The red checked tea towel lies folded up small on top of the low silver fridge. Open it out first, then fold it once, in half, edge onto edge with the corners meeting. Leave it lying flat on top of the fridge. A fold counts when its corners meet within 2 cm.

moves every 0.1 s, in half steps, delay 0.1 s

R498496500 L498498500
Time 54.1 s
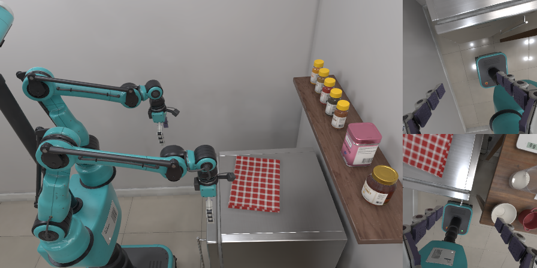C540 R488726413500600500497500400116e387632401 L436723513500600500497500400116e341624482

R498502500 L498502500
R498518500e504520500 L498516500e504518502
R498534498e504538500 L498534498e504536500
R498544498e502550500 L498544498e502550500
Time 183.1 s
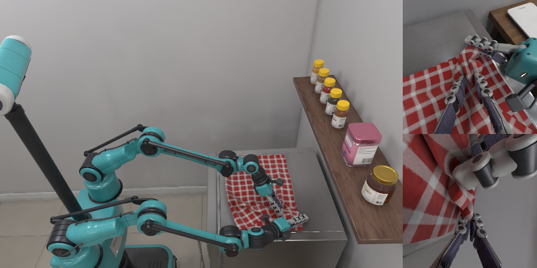C540 R583782430585526546524404509000e435718399 L559779444546584470470483406022e428697476

R512496483 L482454516504498498500
R512496483500500498500 L482456522504498498500
R512496483 L481458528506496501500
R512496483 L480460536508494501500
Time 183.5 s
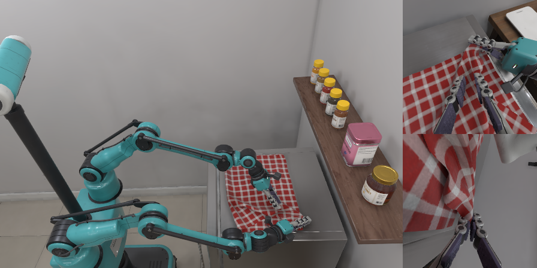C540 R585782428585525546524403509000e436721398 L557772447547584473472485405022e424690477

R509496487500500498500 L480464544508492503500
L479466554510492503500
R500496498 L483474549508492503500
L489484531
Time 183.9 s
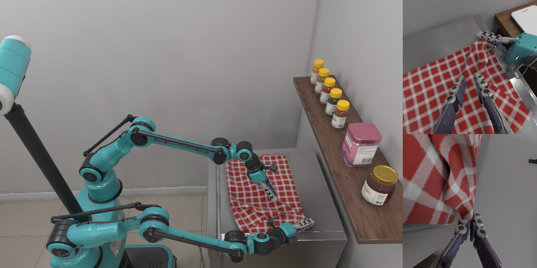C540 R587782425585524546523403509000e436724396 L553766455547586479476489404022e420684479

L495492512502498500500
hold
hold
hold
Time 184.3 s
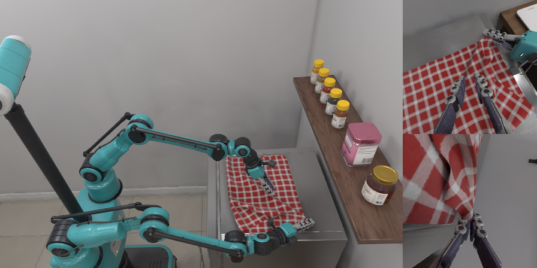C540 R587782425585524546523403509000e436724396 L552764458546587482478491403022e419683480

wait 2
R498498496
R499500492
R499500490
R499498492500500500512
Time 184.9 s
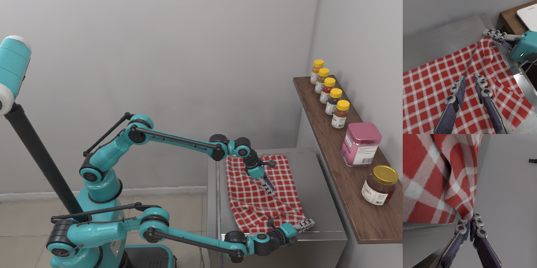C540 R587782425585524546523403509000e436724396 L552764458546587482478491403022e419683480

R501494494
R500488496
R501488492
R501492488
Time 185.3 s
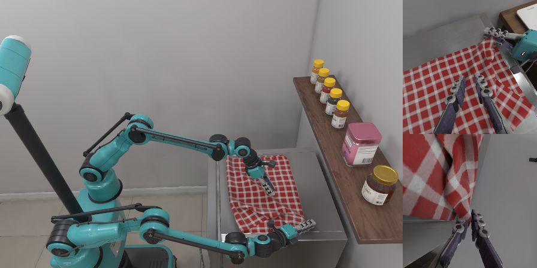C540 R588782423585524546523403509013e437725396 L552764458546587482478491403022e419683480

R502496482
R502498480
R502498478
R504496478
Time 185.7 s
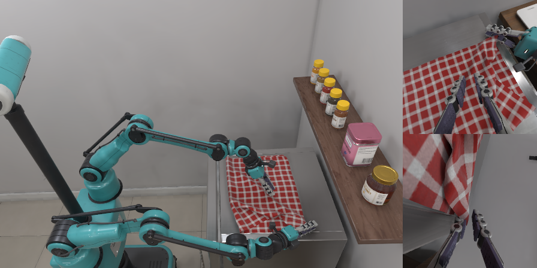C540 R588781420585524546523403509013e437725394 L552764458546587482478491403022e419683480

R504494474
R503490474500500502500
R491480469499500512500
R477472470496502524500
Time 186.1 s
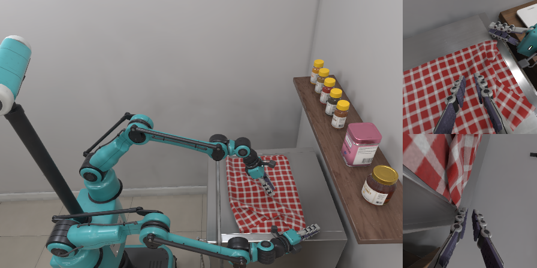C540 R590781416585525546523403509013e437727392 L552764458546587482478491403022e419683480

R463464470493504531500
R456464476493504535500
R465474485494502525500
R483486492497502514500
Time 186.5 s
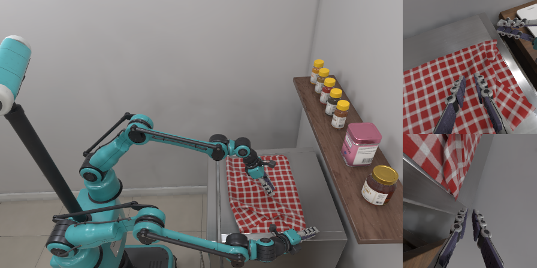C540 R584776411580540544539409511013e434714391 L552764458546587482478491403022e419683480

hold
hold
hold
R470494501511502511496 L517498486504498496521
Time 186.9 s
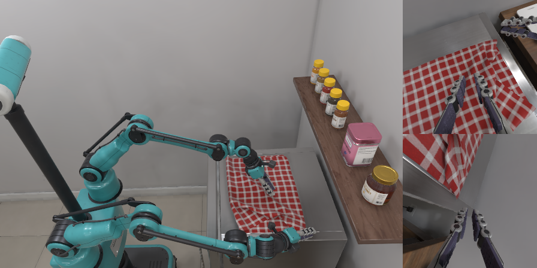C540 R583775410578546543545412512013e433711390 L552764458546587482478491403022e419683480

R442494500522504522493 L537500467507494493539
R426494501529506529500 L551502455509492491500
R426494501531508533500 L553504451509490491530
R427494505529508535500 L551508451507490489500
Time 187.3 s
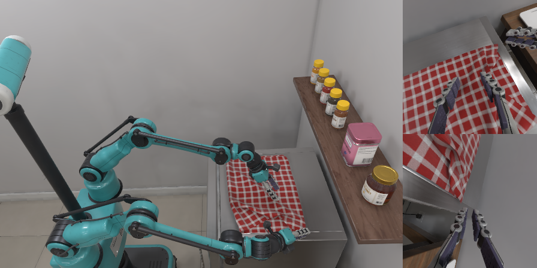C540 R575775410574549546554416502013e430704390 L558765454549586486480495402061e422687477

R429496507529508535500 L549512448505488488500
R433496508527508535500 L545518450503488488500
R437498508527510537493 L541522450501486488500
R439498512527512537500 L537528453501486488500
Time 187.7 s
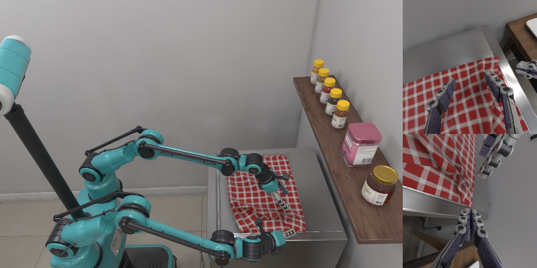C540 R562774410566555551570430484002e425695389 L567767445555583493487500401070e428698471

R440500516525512537500 L531534455499486490500
R442502518524512539500 L524540464499490492500
R446504523522512538500 L517546473499492494500
R447506527520514538500 L507544487
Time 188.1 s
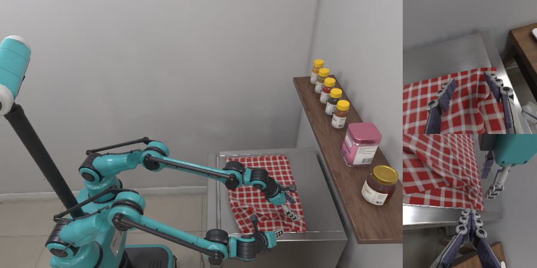C540 R552775413557561555582452469000e422690388 L574774436560580498495501400070e432709465

R449506533520516538500 L502538496
R452508542518516540500 L498528500
R457512554516516540500 L498518502
R465516573514514538500 L498512502
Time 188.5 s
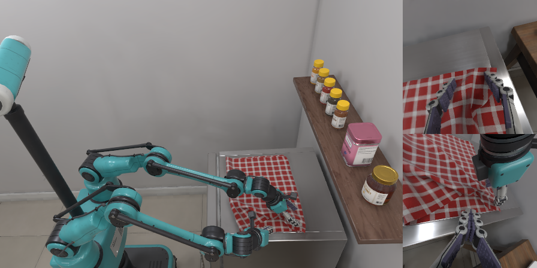C540 R543777418547566558587477456000e420687390 L575782435561579499497500400070e433715464

R470518585513512533500 L498508502
R481520576508508523500
R488520557 L498504502
R495516532
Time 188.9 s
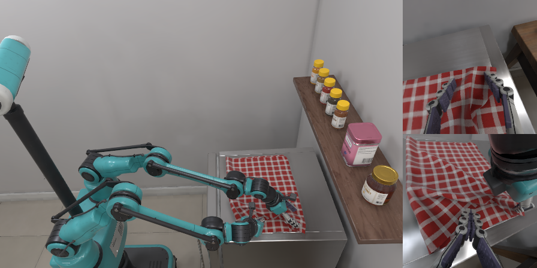C540 R537780431538570560585499448000e421687395 L575783435562579498497500400070e434715464

R497512512
R490506499
R483502490
R475500486
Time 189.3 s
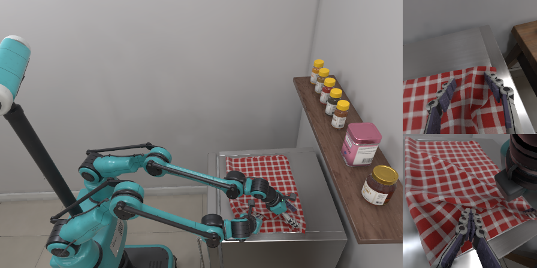C540 R536783435537570561585500448000e421688397 L575783435562578498497500400070e434715464

R473500485
R473500485
R473500483
R473500483
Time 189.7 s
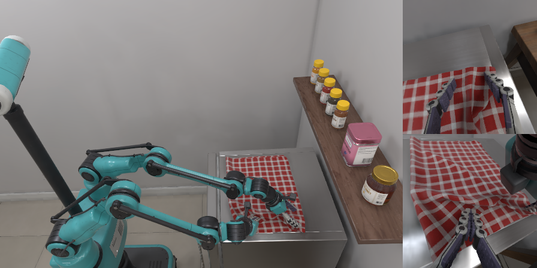C540 R532783433537570561585500448000e419686396 L575783435562579498498499400070e434715464

R473500483
R473500483
R473500483
R473500485
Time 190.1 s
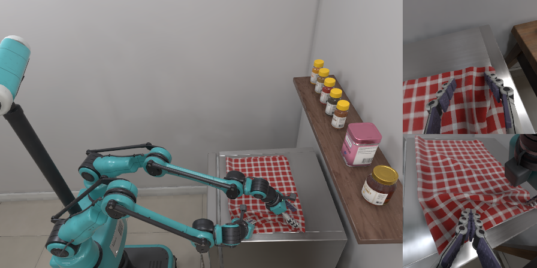C540 R527783430537570561585500447000e417683394 L575783435562579498497500400070e434715464

R473500485
R473500483
R475500484
R483500488
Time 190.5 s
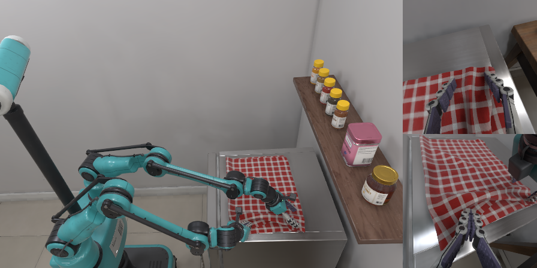C540 R523783427537570561585500447000e415681393 L575783435562579498497500400070e434715464

R490498495
R494488495
R493474491
R490456479
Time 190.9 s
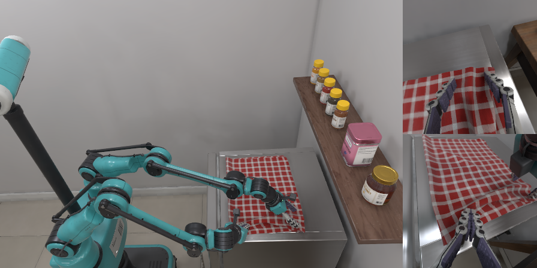C540 R521783426537570561585500448000e414680393 L575783435562579498497500400070e434715464

R489448467
R493460471
hold
hold
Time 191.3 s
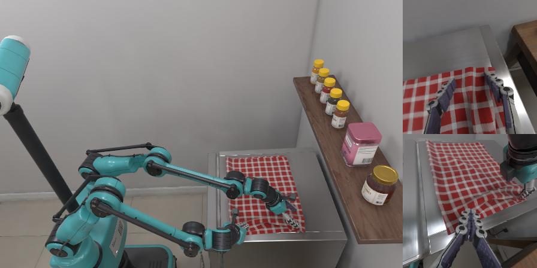C540 R519775421537571560585500448000e409675391 L575783435562579498497500400070e434715464

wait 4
R500498502
hold
hold
R538498504500488500500
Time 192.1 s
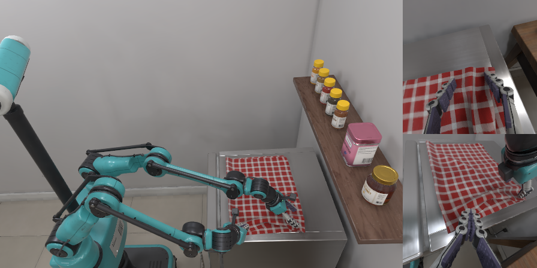C540 R519775420537570561585500448000e409675391 L575783435562579498497500400070e434715464

R578500508500476500500
R599506514500466500500
R590514521500462500500
R570524529500462498500
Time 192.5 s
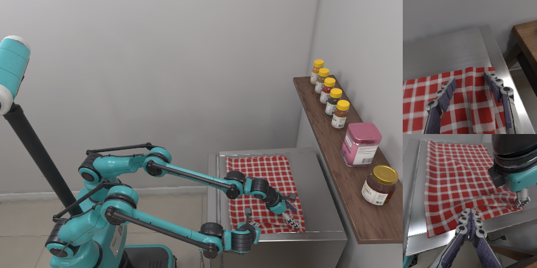C540 R532776422527571565592501461000e418685390 L575783435562579498497500400070e434715464

R551534531500466498500
R530534525500476498500
R513524513
R502514504
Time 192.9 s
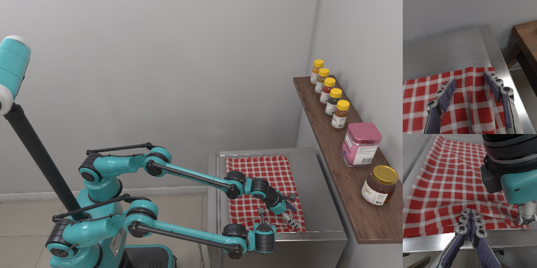C540 R541782427514571569598500480000e430705391 L575783435562579498497500400070e433715464

R498508500
R494504495
R489502489
R483502484
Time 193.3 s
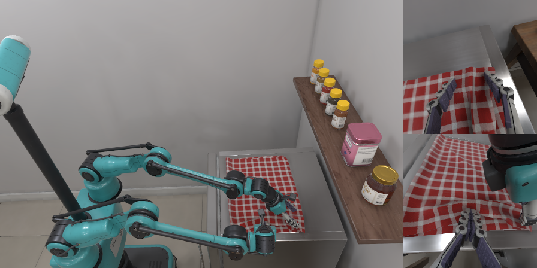C540 R541783426514570570598500480000e431707390 L575783435562579498497500400070e434715464

R482502480
R482502480
R484502480
R484502480
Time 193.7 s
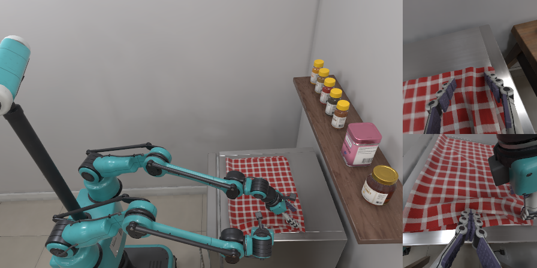C540 R538783423515570570598500480000e430704389 L575783435562579498497500400070e434715464

R482502480
R482502480
R482502480
hold
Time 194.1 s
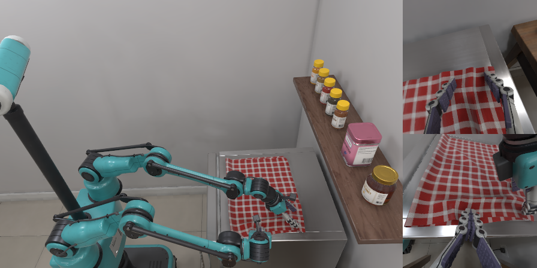C540 R536783420515570570598499480000e428701388 L575783435562579498497500400070e434715464

R491500493
R494492495
R493478491
R494460479
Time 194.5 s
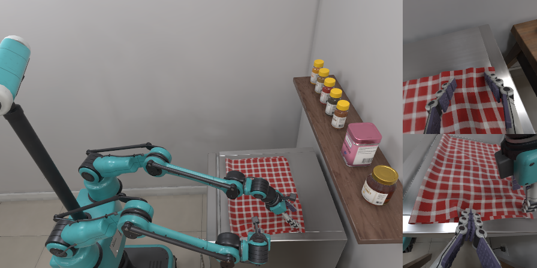C540 R534782418514570570598500480000e428700387 L575783435561579498497500400070e433715464

R495450469
R497462472
R497480486
hold
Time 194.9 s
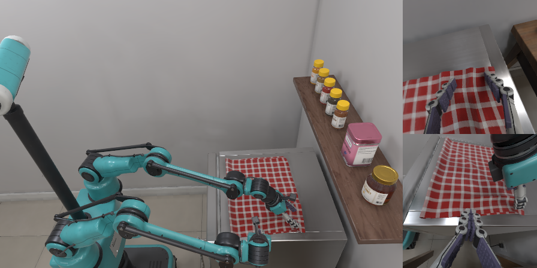C540 R534776414514571569598500480000e426697385 L575783435562579498497500400070e434715464

hold
hold
R518492500500516500500 L500492502
R537488496500530500500 L499478506502500500496
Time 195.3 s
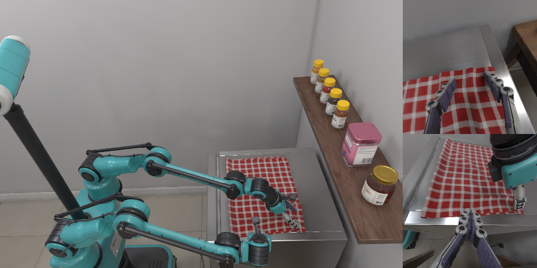C540 R534775414514571569598500480000e425696385 L575783435562579498497500400070e433715464

R547484496498540498500 L491456529
R549484497498542498500 L480440556500500500490
R546484500498542498500 L482444585500500500490
R548488501500544500500 L492462602500500498484
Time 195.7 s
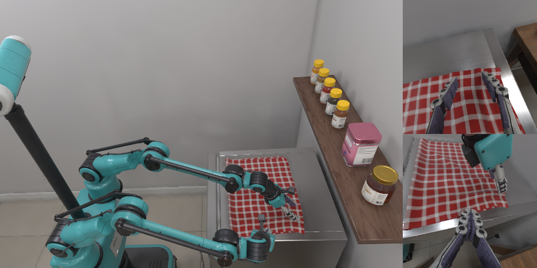C540 R543774413530571564591500458000e424693386 L573776441561579499497500400057e432708466

R550492501500544500500 L501478611
R552494501502544500500 L503486615500500498484
R548494505502542500500 L501486619
R544496506500542500500 L500488623500500498486
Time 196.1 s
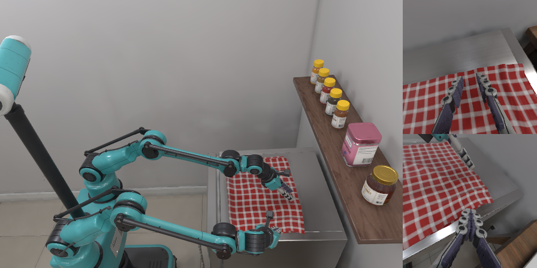C540 R552773413546571554576501435000e423692389 L573772460562578499497501400030e430700474

R539498508498542500500 L502490627
R537500512498544502500 L502494629498498498492
R535500513500544500500 L504498629
R534502517500542498500 L506502627500500498496
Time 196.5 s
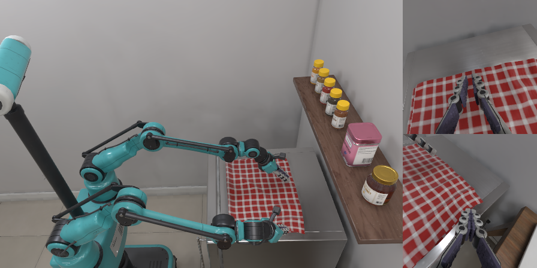C540 R559773414557572540556501417000e423691393 L574771483563578498497500400012e429697484

R536504518498542498500 L510506624
R542506520498542496500 L513510618500500498495
R552512525501536494500 L515514610
R560520528501528494500 L516516604
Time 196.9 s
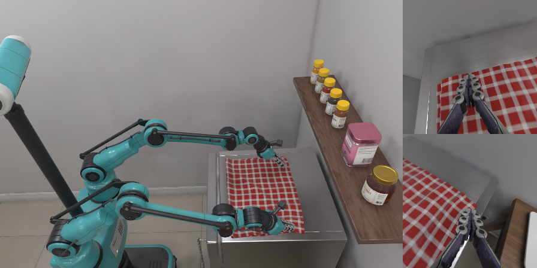C540 R567774418567571523533500406000e424693399 L576773505564577498497500400000e431701494

R554530525500518496500 L515516594
R540536518 L512516584
R521532508 L507508555
R508524501
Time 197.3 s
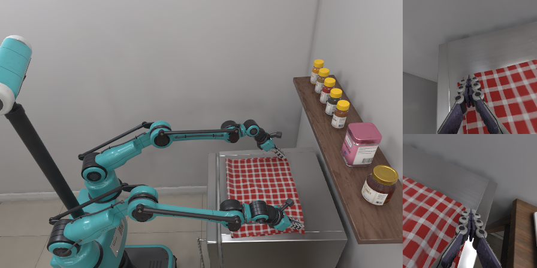C540 R576781422570569516523500403000e430703403 L579777522564577498497500400000e433710502

R500514498
R498510498 L496496498502500498500
L498496498
R498506498
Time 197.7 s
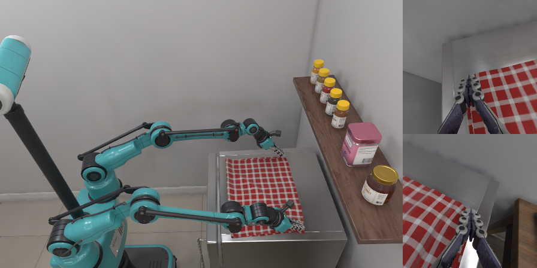C540 R577783423571569516523500403000e431706404 L579777524564577498497500400000e434712503

hold
hold
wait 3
L500496496
hold
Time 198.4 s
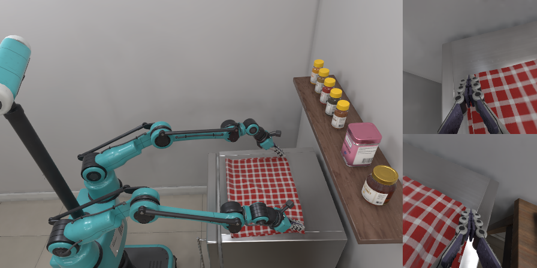C540 R577783423571568516523500403000e431706404 L579777524564577499497500400000e434712503

hold
L498496498
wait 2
L506508497
L513520495
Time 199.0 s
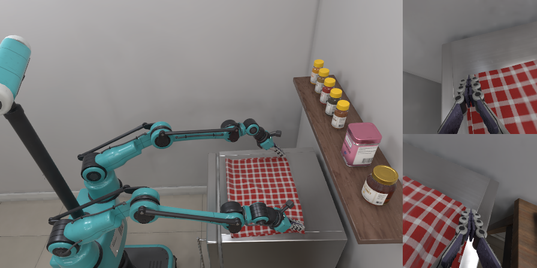C540 R577783423571568516523500403000e431706404 L579777524564577499497500400000e434712503

L515524495
L508522497
L502518498
L500516498
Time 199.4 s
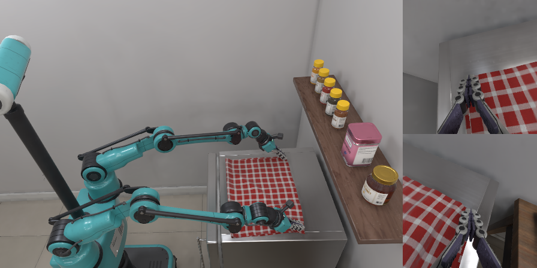C540 R577783423571568516523500403000e431706404 L581782523564577499497500400000e436719503

hold
hold
L498502504
L497502508
